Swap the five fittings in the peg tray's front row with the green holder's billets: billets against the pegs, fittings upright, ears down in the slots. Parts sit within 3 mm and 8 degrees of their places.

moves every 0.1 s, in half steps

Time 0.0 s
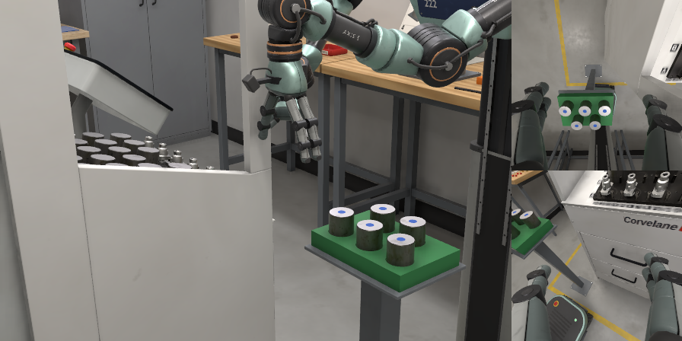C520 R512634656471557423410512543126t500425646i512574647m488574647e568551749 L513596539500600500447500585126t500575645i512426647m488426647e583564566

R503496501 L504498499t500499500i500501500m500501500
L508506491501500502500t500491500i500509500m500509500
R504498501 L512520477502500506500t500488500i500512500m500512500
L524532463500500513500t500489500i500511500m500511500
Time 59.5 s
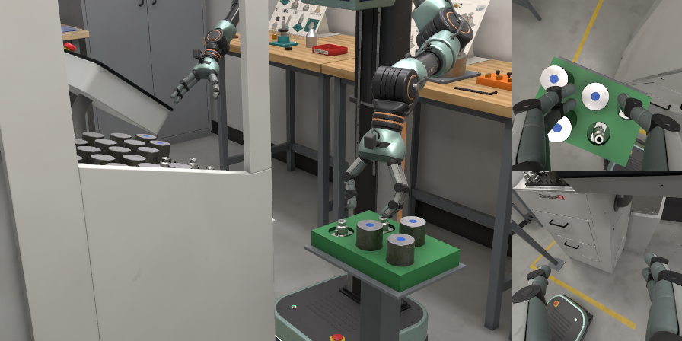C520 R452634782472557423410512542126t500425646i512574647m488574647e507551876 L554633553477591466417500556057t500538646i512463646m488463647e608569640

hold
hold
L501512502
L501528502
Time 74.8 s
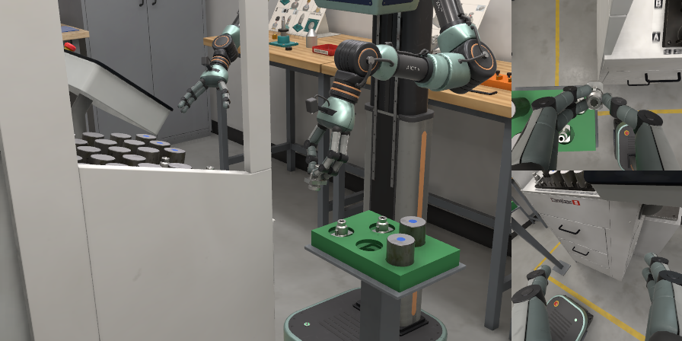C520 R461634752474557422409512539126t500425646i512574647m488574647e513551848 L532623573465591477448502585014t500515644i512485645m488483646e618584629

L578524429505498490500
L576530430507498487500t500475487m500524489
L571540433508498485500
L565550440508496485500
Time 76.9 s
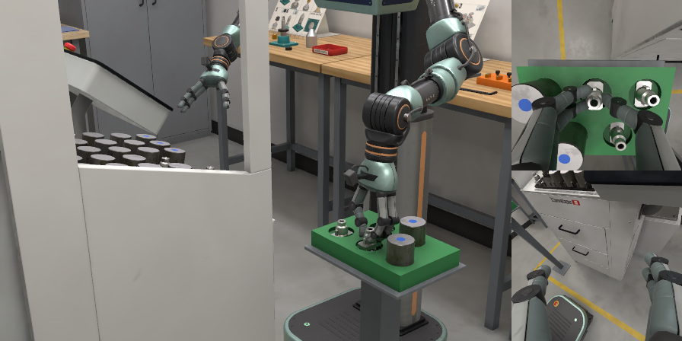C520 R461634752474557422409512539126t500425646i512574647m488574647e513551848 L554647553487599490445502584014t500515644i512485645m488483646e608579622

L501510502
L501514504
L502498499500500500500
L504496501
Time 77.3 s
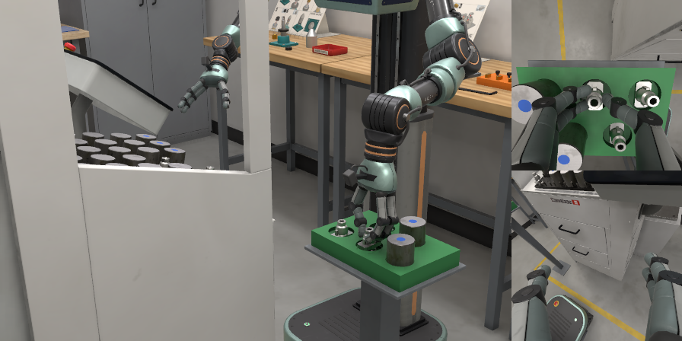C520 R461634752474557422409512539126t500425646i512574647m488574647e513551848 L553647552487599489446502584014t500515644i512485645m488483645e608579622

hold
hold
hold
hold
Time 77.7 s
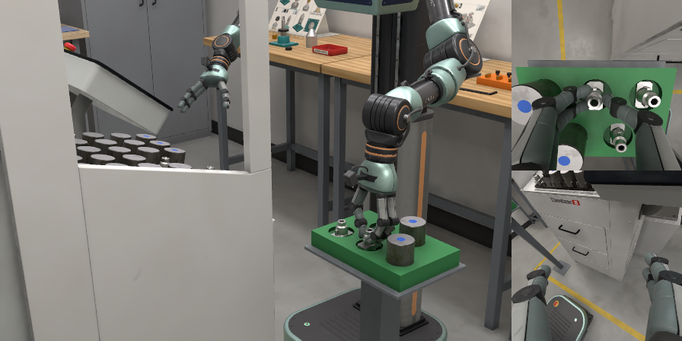C520 R461634752474557422409512539126t500425646i512574647m488574647e513551848 L553648552487599490445502584014t500515644i512485645m488483645e608579622

hold
L503496503
L503494503
L503496503
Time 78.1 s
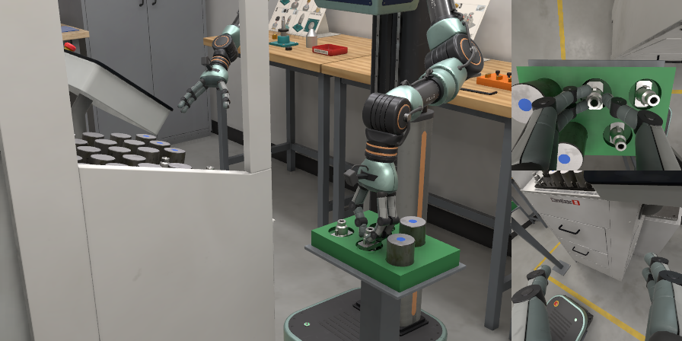C520 R461634752474557422409512539126t500425646i512574647m488574647e513551848 L554647553487599489446502584014t500515644i512485645m488483645e609579622

hold
L503502503
L503506503
L503510501
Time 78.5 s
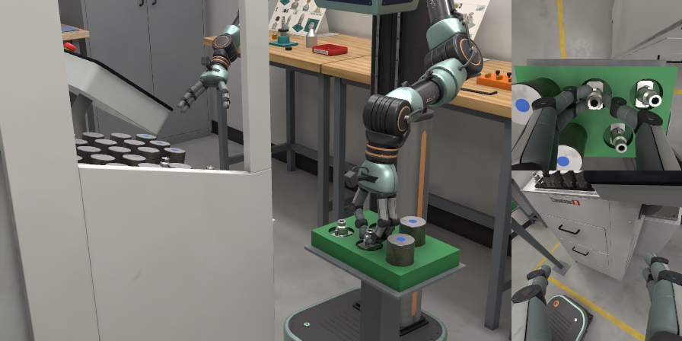C520 R461634752474557422409512539126t500425646i512574647m488574647e513551848 L554649553487599489445502584014t500515644i512485645m488483645e609580622

L501510502
L501508502
L503506503
hold
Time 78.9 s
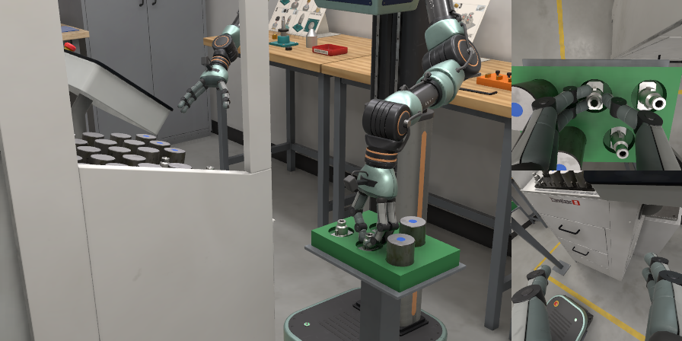C520 R461634752474557422409512539126t500425646i512574647m488574647e513551848 L554650553487599489446502584014t500515644i512485645m488483645e608580623

hold
hold
L503502501t500487494i500510496m500513495
L503500501t500500501i500501500m500501500
Lt500501500i500499500m500499500
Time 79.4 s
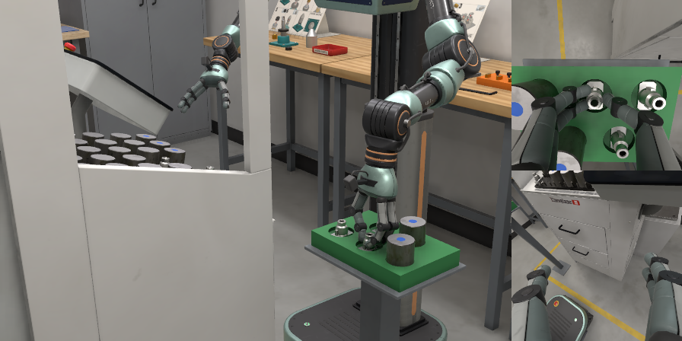C520 R461634752474557422409512539126t500425646i512574647m488574647e513551848 L554650553487599489446502584016t500517645i512484645m488482646e608580623

Lt500502500i500497500m500497500
Lt500503499i500497500m500496500
Lm500497500
Lm500497500
Lt500502500m500497500
Lm500496501
Lt500503501m500496501
hold
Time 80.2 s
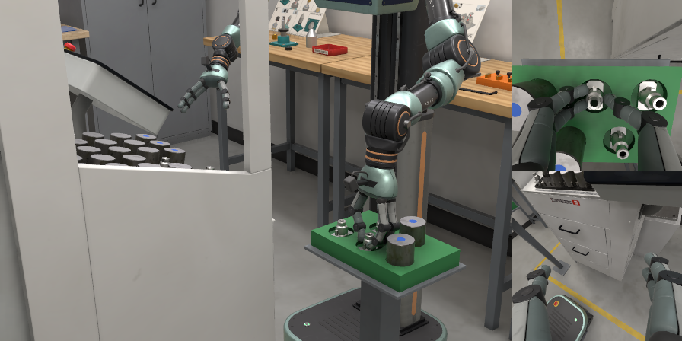C520 R461634752474557422409512539126t500425646i512574647m488574647e513551848 L554651553487599490446502584021t500519643i512481646m488480645e608580623

L503496501m500496501
L503488501t500503501m500495501
L503476501500498500500t500503501
L503462501497490503500t500510501i500491500m500490500
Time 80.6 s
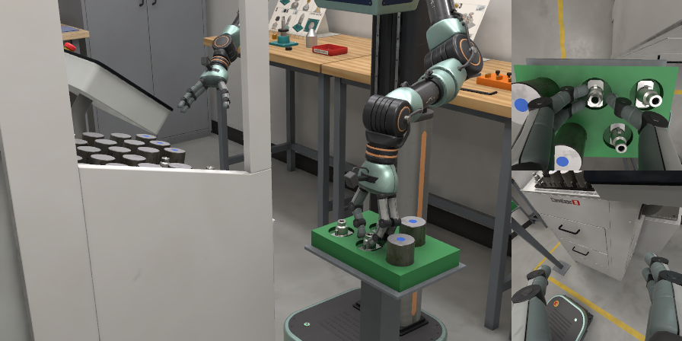C520 R461634752474557422409512539126t500425646i512574647m488574647e513551848 L554647553487599489444502583027t500522645i512480646m488476646e609580622

L503446501492476507500t500516501i500483501m500486501
L509436503490466509500m500489501
L521430506489462512500m500494500
L540446508489464512500t500504500i500496500
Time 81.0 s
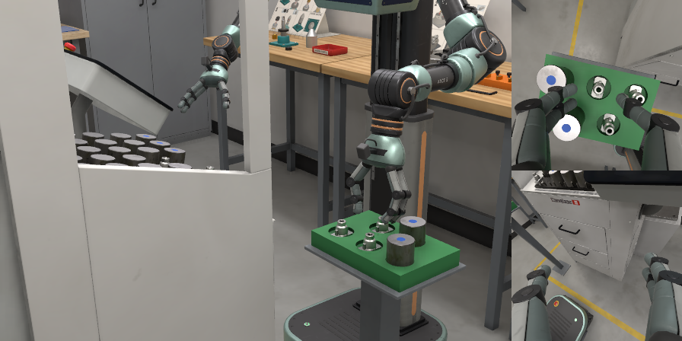C520 R461634752474557422409512539126t500425646i512574647m488574647e513551848 L557634553484596478426503567055t500537645i512465647m488464647e621576622

L562472510488464510500i500498500m500499500
L573490511489464512500
L571498511489462512500
L558500511491468511500
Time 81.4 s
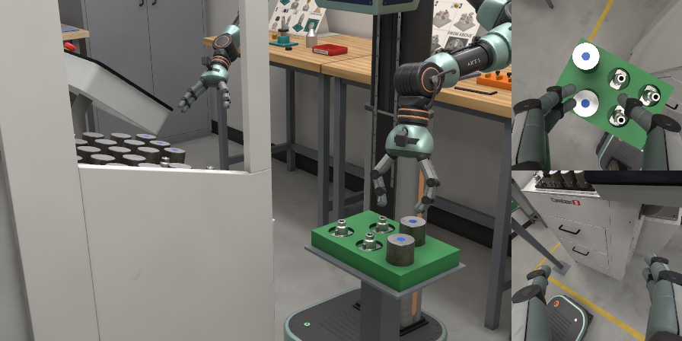C520 R461634752474557422409512539126t500425646i512574647m488574647e513551848 L571633555484593466411502545057t500538645i512464647m488463647e641563620

L543500510494474508500
L525500507497484505500
L511498503
L504498501500498500500
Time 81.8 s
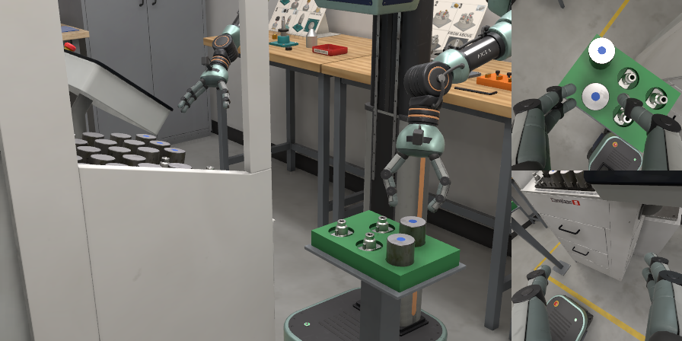C520 R461634752474557422409512539126t500425646i512574647m488574647e513551848 L575633556485591462407500537057t500538645i512464647m488463647e647553618

hold
hold
L501514502
L501530502
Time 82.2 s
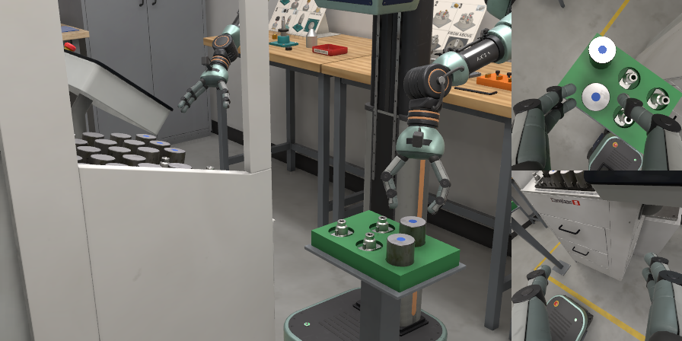C520 R461634752474557422409512539126t500425646i512574647m488574647e513551848 L575635556485592463407500536057t500538645i512464647m488463647e647555619

L501544502
L503546501t500496500i500504500m500504500
L501536502t500488500i500511500m500512500
L501524502t500492499i500506499m500506499
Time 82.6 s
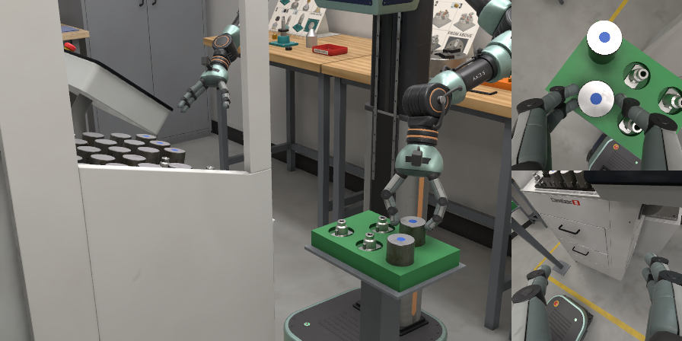C520 R461634752474557422409512539126t500425646i512574647m488574647e513551848 L575643556485592463407500536046t500532646i512469647m488469647e644566624

Lt500498500i500502500m500502500
Lt500490498i500507499m500508499
Lt500478493i500517496m500518495
Lt500468487i500525492m500527492
Li500525492
Lt500468487i500525492
Lm500527492
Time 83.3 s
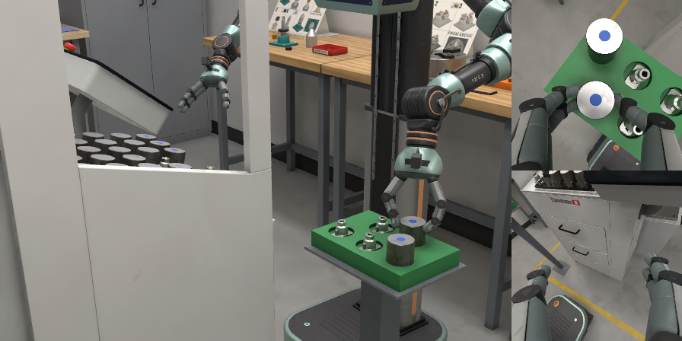C520 R461634752474557422409512539126t500425646i512574647m488574647e513551848 L575644556485592462407500536042t500529645i512471646m488470646e643567625

L503496503t500469488
L503486501
L503472501
L500450500
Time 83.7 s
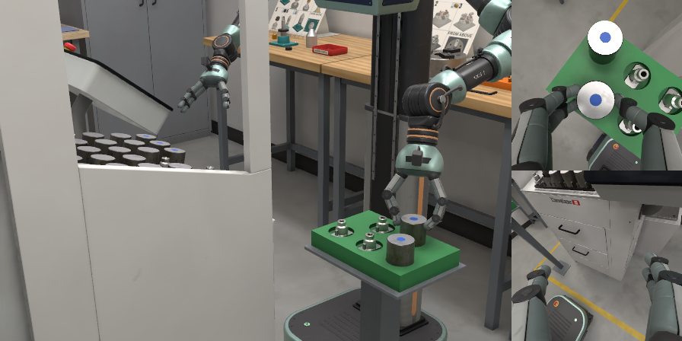C520 R461634752474557422409512539126t500425646i512574647m488574647e513551848 L575642556485592463407500536042t500530645i512471646m488470647e644565624

L501432502
L499430504
L500446506
L499468504
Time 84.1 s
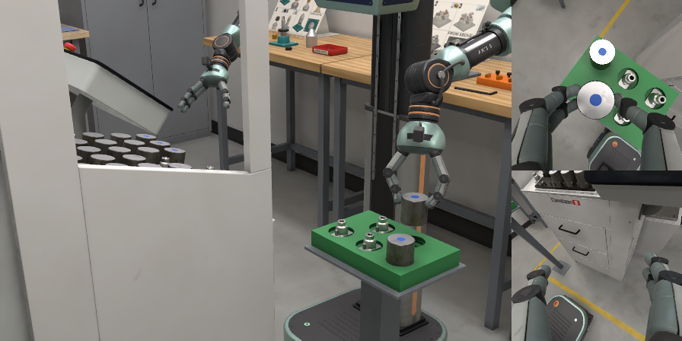C520 R461634752474557422409512539126t500425646i512574647m488574647e513551848 L575631556485592463407500536042t500530645i512471646m488470647e647550617

hold
hold
hold
hold
hold
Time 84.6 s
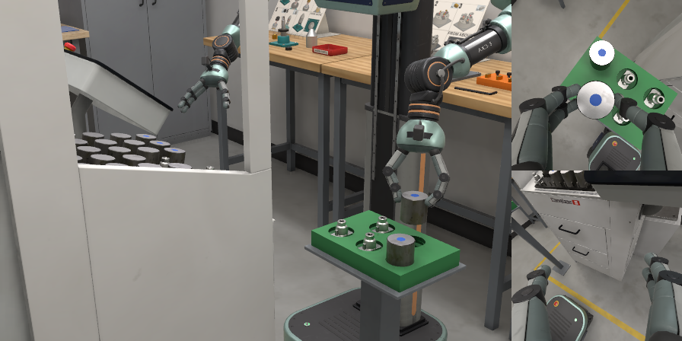C520 R461634752474557422409512539126t500425646i512574647m488574647e513551848 L575630556485592463407500536042t500530645i512471646m488470647e647549617

L499490504
L498490507
hold
hold
hold
